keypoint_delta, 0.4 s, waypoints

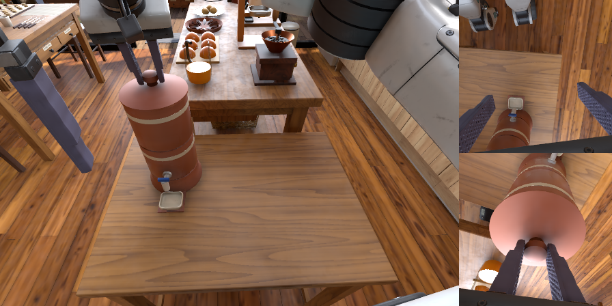R -175 245 461, -10 91 40, -97 0 -23, 33. L -239 197 156, 0 100 0, -97 0 -26, 128. Base. Head -15 47. Camera 589, 0 73 68, 100 0 0

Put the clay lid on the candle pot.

R499500500515500501489500495 L500500499 B500500500 E498496
